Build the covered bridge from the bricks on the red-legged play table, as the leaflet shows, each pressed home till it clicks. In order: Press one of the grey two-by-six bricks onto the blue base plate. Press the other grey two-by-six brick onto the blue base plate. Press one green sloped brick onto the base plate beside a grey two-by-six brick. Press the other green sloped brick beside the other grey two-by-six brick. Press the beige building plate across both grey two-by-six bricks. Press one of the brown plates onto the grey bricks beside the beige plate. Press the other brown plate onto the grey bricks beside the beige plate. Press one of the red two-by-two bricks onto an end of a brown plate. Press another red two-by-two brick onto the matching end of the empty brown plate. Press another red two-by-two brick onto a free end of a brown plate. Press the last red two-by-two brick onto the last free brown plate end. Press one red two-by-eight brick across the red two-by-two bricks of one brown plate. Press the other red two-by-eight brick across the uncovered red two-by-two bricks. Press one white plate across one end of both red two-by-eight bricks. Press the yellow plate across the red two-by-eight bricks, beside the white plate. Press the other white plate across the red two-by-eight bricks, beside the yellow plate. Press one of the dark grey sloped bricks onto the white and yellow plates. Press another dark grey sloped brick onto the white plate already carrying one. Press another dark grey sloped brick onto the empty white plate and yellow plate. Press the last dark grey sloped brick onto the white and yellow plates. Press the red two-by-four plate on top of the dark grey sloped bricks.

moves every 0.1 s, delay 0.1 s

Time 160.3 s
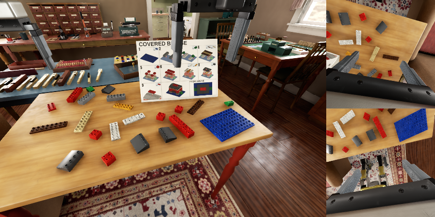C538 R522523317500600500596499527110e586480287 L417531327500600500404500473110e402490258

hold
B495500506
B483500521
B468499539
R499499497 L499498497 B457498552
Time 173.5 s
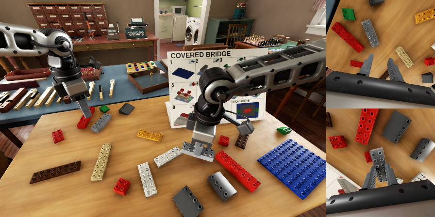C538 R533588308499600501461500408025e605515295 L435574339500600500569499427038e409504274

R556500491499513499500 L500511512501491500500
R558500497500513499500 L500511512500491500500
R558501503500513499500 L500511511500490500500
R558501506500513499500 L500511511500490500500
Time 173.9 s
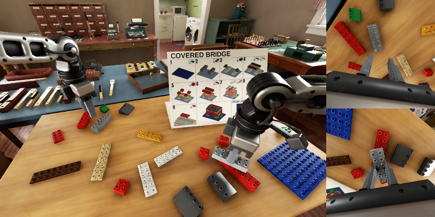C538 R553588304499600500446500416025e620528277 L435578343500600500577500436038e412508276

R558500508499513499500 L500511511500490500500
R558500508499513499500e506530456 L500512511500490500500
R558501508500513499500e502524462 L499511511500490501500
R559501507500513499500e500513469 L499512511500490501500
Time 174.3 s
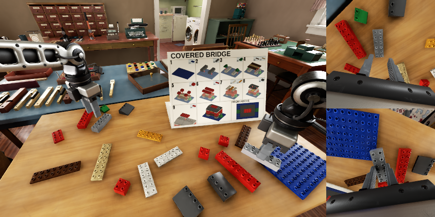C538 R577588307499600500430500428025e626542254 L435583348501600500586499449038e416512280

R559501507499513499500e500503477 L500512510501490500500
R558501507499513499500e500499483 L500513509501490500500
R555504507500512499500e501495487 L500512508500491500500e506515505
R550507507500511499500e501496491 L500512506500492500500e503516504
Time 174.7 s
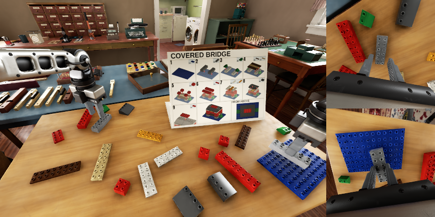C538 R601588310499600500418499443025e626546243 L435588352500600500593500462038e420517283

R536511505500508499500 L500510503500494500500
R521512503500506499500 L500506502500496500500
R509508501
hold
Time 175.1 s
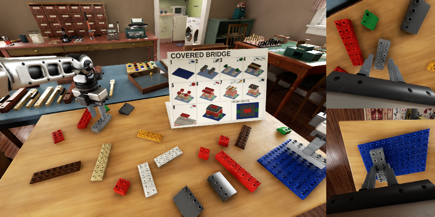C538 R616592312500600500411500454025e626545240 L435592354500600500596500471038e421522285

hold
L500500500
L500501500
R500501500 L501506499500499500500
R499502500 L502511498500498500500
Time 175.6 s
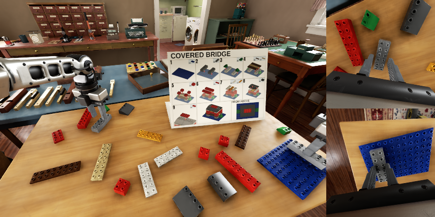C538 R617593312500600500411500455025e626545240 L435592354500600500596500471038e421522285

R499503500 L501511498
R500503500 L500508499
R500503500 L500504500
hold
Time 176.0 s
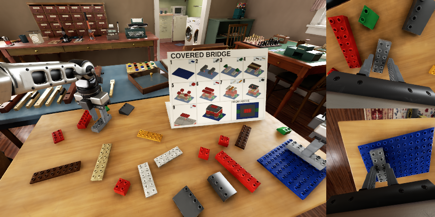C538 R617594312501600500411500455025e626545240 L435596353500600500596500473038e421524285

R500501500
hold
R500502500 L500500500500500500486
R500507500
R500512500
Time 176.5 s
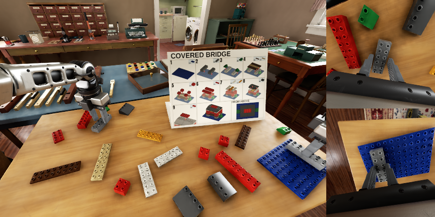C538 R617594312501600500411501455025e626545240 L435597353500600500596500473025e421524285

R500516500500500501500 L500502501500500500497
R500519500 L501505501
R500518500 L501505501
R500516500 L501505501500500500509
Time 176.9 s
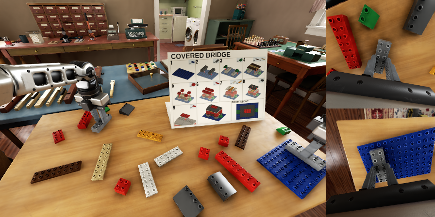C538 R617595312500600501411501455025e626545241 L435597354500600500596500473025e421525285

R500509500
R500502500e499505500
R500501500e499505501
Re500501500
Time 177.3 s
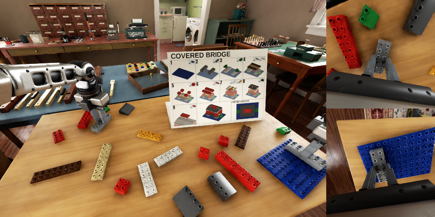C538 R617595312500600501411501455025e626545240 L435597353500600501596500473025e421524285

hold
hold
R500499500499500500510 L500496500499497500490
R500498500499500500508 L499486499499494500500
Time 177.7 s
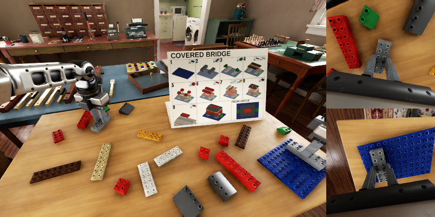C538 R617595312500600501411500455025e626545240 L435596353500600501596500473025e421524285

R500497500 L497474498500489500500
R499496499 L494468496500484500500
R496490497 L492466496500482500500
R493485493 L491466496500482500500
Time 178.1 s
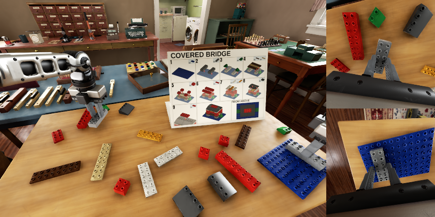C538 R617594312500600500411500455033e626545240 L434587352500600500599500489025e419519283

R484483483 L490466495500482500500
R476485474e499493479 L490466495500481500500
R471488470e499488476 L490467495500482500500
R471493470e499485475 L490467495500482500500
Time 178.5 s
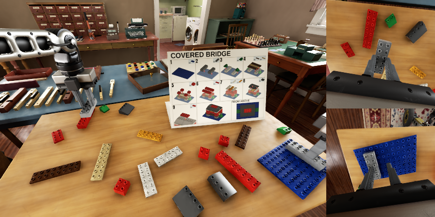C538 R610587305500600500411500454033e626544235 L430573350500600500599500516025e416510280

R474499473e497492479 L490468494499482500500
R479504477e497497481 L490468495499483500500
R486507486 L492475496500486500500
R493509493 L495484497500491500500
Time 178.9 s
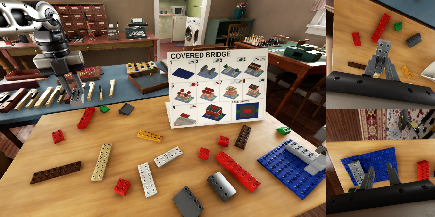C538 R599586293501600500411501455033e624540226 L425559348500600500591500541025e416504277

R498506498 L497491499500495500500
hold
hold
hold
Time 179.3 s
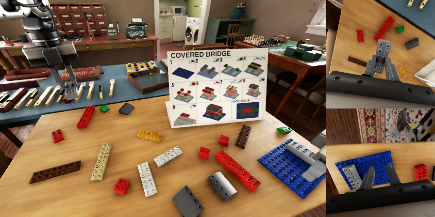C538 R598588292500600500411500455033e624540225 L424554348500600500587500550025e416502276

B499500497
B497500488
B493500475
R501500499 L501500500 B489500461
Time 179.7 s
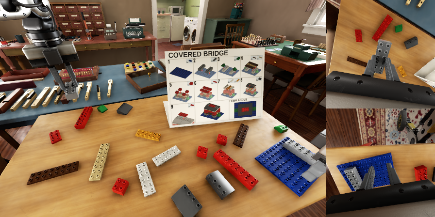C538 R598588292500600500411500455033e624540225 L424554348500600500587500550025e416502276

L502500500500501501500 B486501450
R501500499 B484501440
B482501432
B480501427
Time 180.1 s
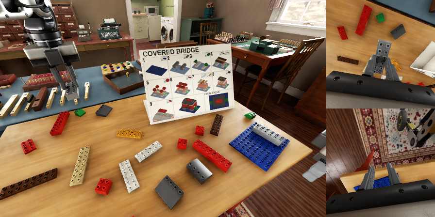C538 R598588291500600500411500455033e623540229 L424554348500600500587500549025e414502275

L501499500 B479502424
R500500499 B480502424
L500500501 B480501426
B482501431
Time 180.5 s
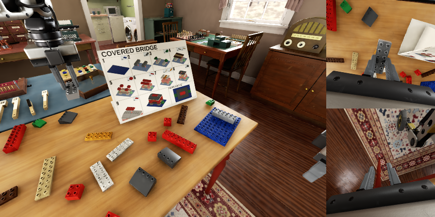C538 R598588291500600500411500455033e623540229 L425554348500600500587500549025e414502275

B483501438
L499500500 B486501448
R499500501 B489500459
L499500499 B492500471
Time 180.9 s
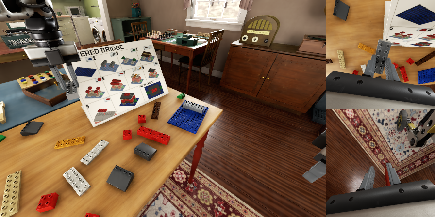C538 R598588291500600500411500455033e623540227 L424554348499600500587501549025e415502276

B496500484
R499500501 L498500499500499499500 B499500493
B501500490
L499501500500500500500 B501500479
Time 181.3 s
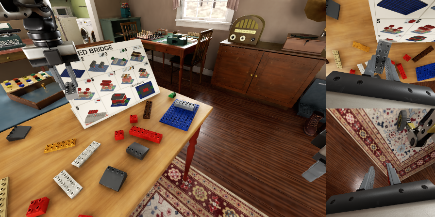C538 R597588292500600500411500454033e624540225 L424554348500600500587500550025e416502276

R501500499 L501500500 B501500467
L502499501 B501500456
B502500447
R501500499 B502500439
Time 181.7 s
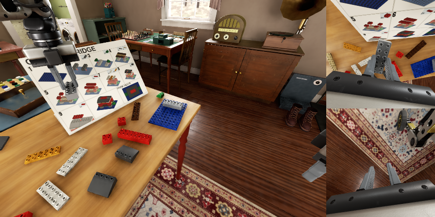C538 R598588291500600500411500455033e624540225 L424554348500600500587500549025e416502276

B502500432
B502500426
L501500500 B503500422
B503500420
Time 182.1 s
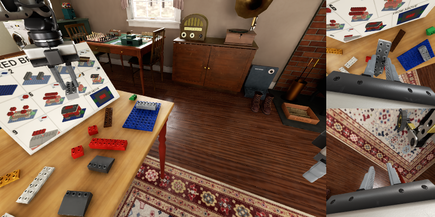C538 R598588291500600500411500455033e624540228 L424554348500600500587500549025e414502273

B503500420
L500500500 B503500422
B503500425
B502499429
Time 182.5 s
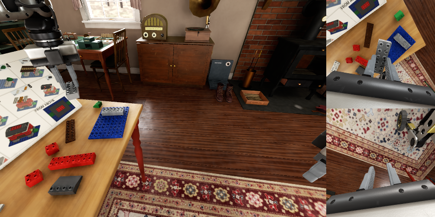C538 R598588291500600500411500455033e624540228 L425554348500600500587500549025e415502274

B502499435
B502500443
L499500500 B502500452
B501500462
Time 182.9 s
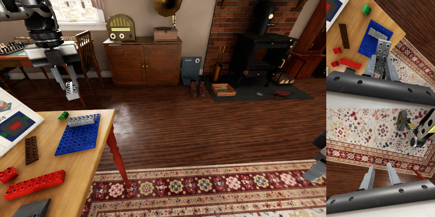C538 R598588291500600500411500455033e624540226 L425554348500600500587500549025e415502275

R500500501 L499500500 B501500473
R499500501 L499500499 B500500485
L498500499 B497500498
B487500515
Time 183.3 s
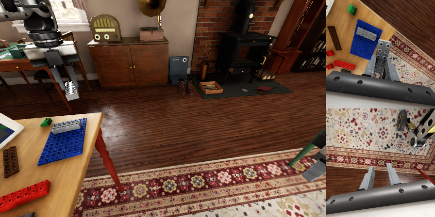C538 R598588291500600500411500455033e624540225 L424554348500600500587500549025e416502276

B474499531
R499499499 L499499498 B467499538
B472499531
R500500501
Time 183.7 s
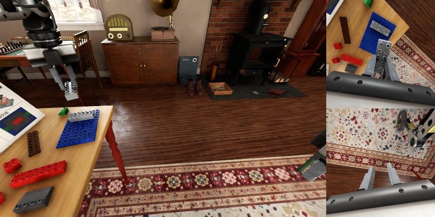C538 R597588292500600500411500455033e624540225 L424554348500600500587500549025e416502279

R501501501 L501501502
hold
R500500500
hold
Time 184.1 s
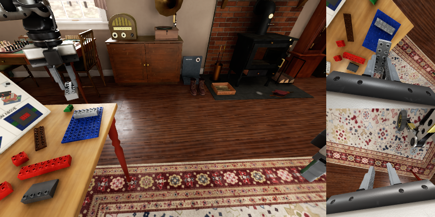C538 R598588292500600500411500455033e624540225 L424554348500600500587500549025e416502276

hold
L499506499500494500500
L498513498500488500500
L498518497500484500500
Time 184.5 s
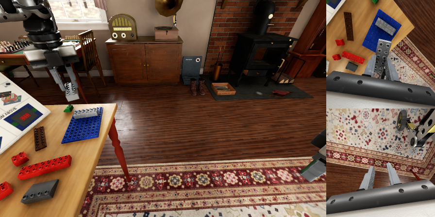C538 R598588292500600500411500455033e624540225 L424555347500600500584500554025e415502276

L498519497500482500500
L498518497500482500500e491508499
L498519498500482500500e491509499
L498519498500482500500
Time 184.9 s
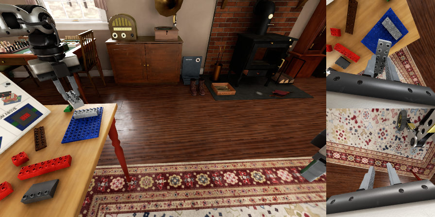C538 R598588292500600500411500455033e624540225 L423563346500600500567500574025e412504275

L498519497500482500500
L498519497500482500500
L497519497500481500500
L497519497500481500500e492511499
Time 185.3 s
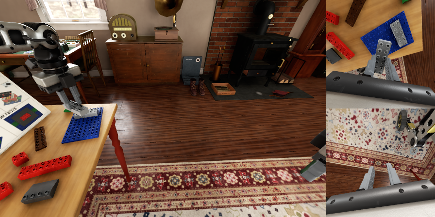C538 R598588292500600500411500455033e624540225 L422572345500600500545500589025e409507275

L498519497500482500500
L498519497500482500500
L498518498500482500500
L498519498500482500500e495510500
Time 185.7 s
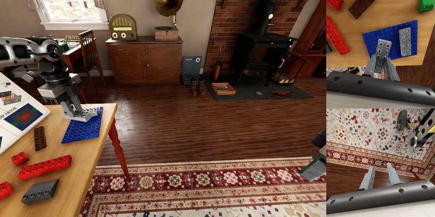C538 R598588292500600500411500455033e624540225 L421581344500600500516500599025e407511275

L498519498500482500500e493513499
L498519498500482500500e496510500
L498518498500482500500
L499516498500484500500
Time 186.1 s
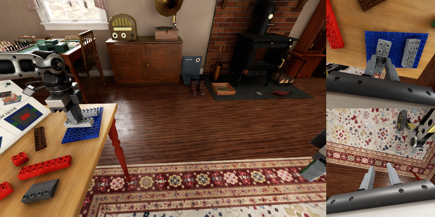C538 R598588292500600500411500455033e624540225 L420588343500600500492500600025e405514275

L499514498500487500500
L499508499500493500500
hold
hold
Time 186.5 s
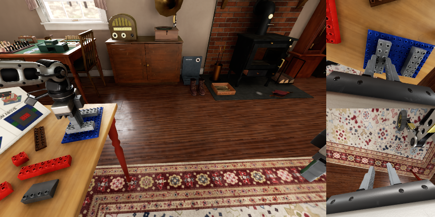C538 R598588292500600500411500455033e624540225 L420593342500600500477500597025e405516275

L500502501501499500500
L500503501
L500504500
L500504500
hold
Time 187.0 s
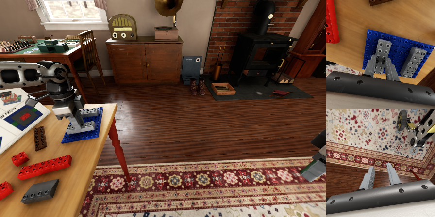C538 R598588292500600500411500455033e624540225 L420594343500600501476499597025e405517275

hold
L500508500
L500513500
L500517500
L500520500
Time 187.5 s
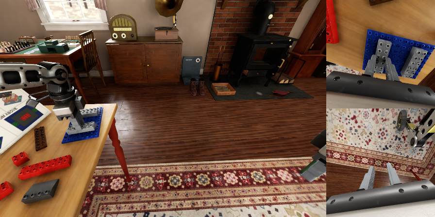C538 R597588292500600500411500455033e624540225 L419594343499600501476499597025e405517276

L500521500
L500520500
L500510499
L500504499
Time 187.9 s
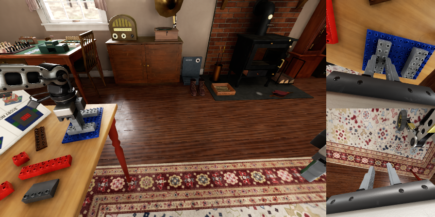C538 R597588292500600500411500455033e624540226 L419595343499600501476499597025e404518276

L500502500
hold
hold
hold
L500500499499500500521
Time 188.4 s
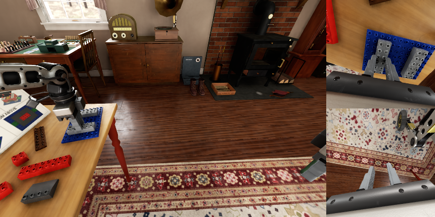C538 R598588292500600500411500455033e624540225 L420595343500600501476499597025e405517275

L500499499
L500496499
L499493498
L493488487500498499500e484494486
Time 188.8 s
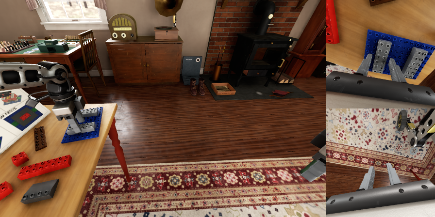C538 R598588292500600500411500455033e624540225 L419593342499600500476500597046e404516275

L485484473500497500500e472489474
L478486461500496500500e466487465
L476493455500496500500e465489459
L474498452500496500500e464500456
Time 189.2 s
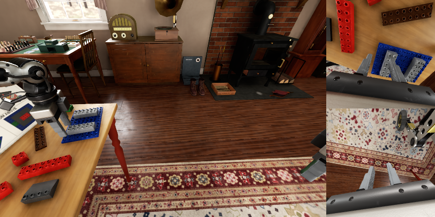C538 R598588292500600500411500455033e624539225 L412588330500600500471500596046e395513266

L474499452500496500500e467504453
L474500451499496500500e470510451
L474499451499496500500e474513450
L474499452499496500500
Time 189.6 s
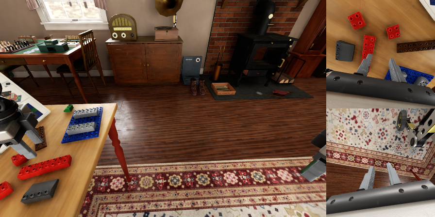C538 R598588292500600500411500455033e624540225 L401587309500600501466499594046e380514245

L474499452500496500500
L474500452500496500500e487522445
L474500452499496500500
L473500452499495500500
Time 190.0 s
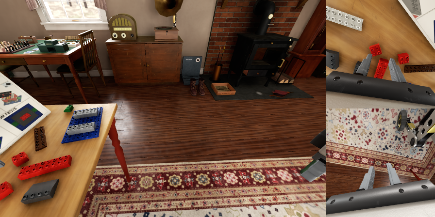C538 R597588292500600500411500455033e624540225 L390587289500600501460499592046e372521222

L473499452499495500500
L471499453499496500500
L470499454499496500500
L468500456500496500500
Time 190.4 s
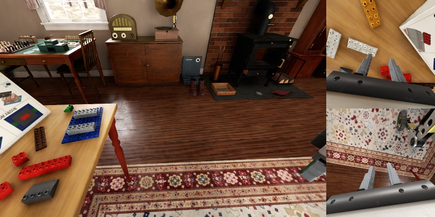C538 R598588292500600500411500455033e624540225 L378587268500600500454500589046e373533199

L465500457500496500500e516526465
L463500459499496500500e516523470
L462500461499496500500e514517477
L460500462499496500500e512507480
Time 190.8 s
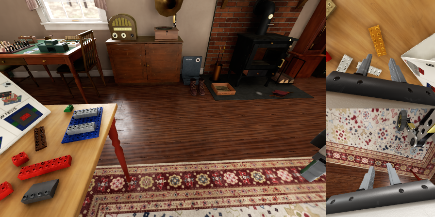C538 R598588292500600500411500455033e624540225 L363587250500600501449500586046e379544182

L459500462500495500500e510500483
L459500463500495501500
L460500463499496501500e505493490
L460500463499496501500e503492493
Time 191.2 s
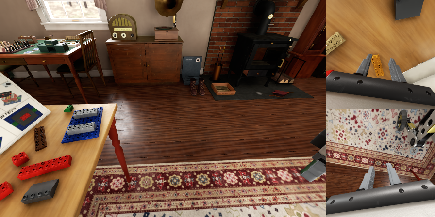C538 R598588292500600500411500455033e624540225 L346587234500600501443500582046e384545175

L459500464500496500500e501497498
L459500464500496500500
L460500464500496501500
L460500463500496501500
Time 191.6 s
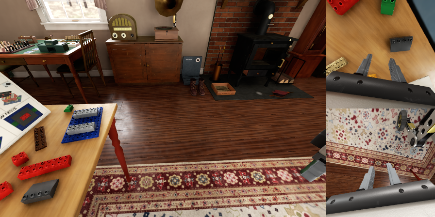C538 R598588292500600500411500455033e624540225 L329587218501600500438500579046e384543174

L459501464500496501500
L461505466499496501500e488495519
L466508470499496501500
L476510479
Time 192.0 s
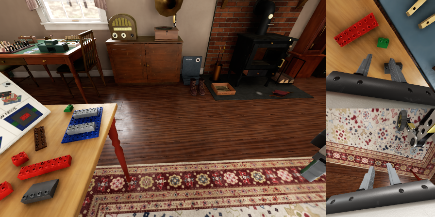C538 R598588292500600500411500455033e624539225 L312588203501600500434500575046e381540179

L485511489500498501500
L493507496
hold
hold
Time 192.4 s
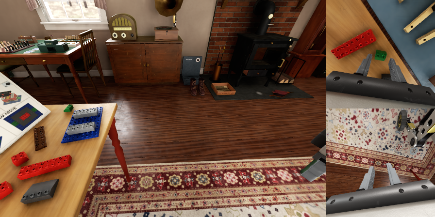C538 R598588292500600500411500455033e624540225 L307591198500600501432500573046e378538185

hold
hold
L500501501
L500501502
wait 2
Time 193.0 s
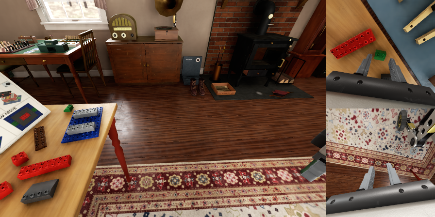C538 R598588292500600500411500455033e624540225 L307592199500600500432500573046e378538185

hold
L501505500
L502511501
L502514500
L501514500
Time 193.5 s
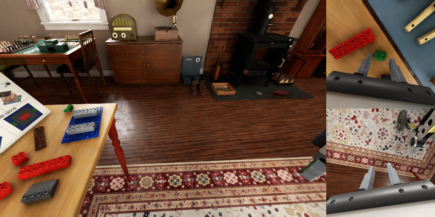C538 R598588292500600500411500455033e624540225 L307594199500600500432500573046e378538184

L500511500
L499506500
L499502500
L500501500
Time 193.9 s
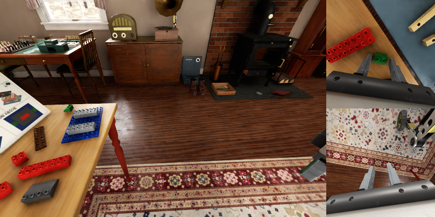C538 R598588292500600500411500455033e624540225 L307598199500600500432500573046e378539184

hold
hold
L500500500499500500460
L500500500499500500460
L500500500500500500460
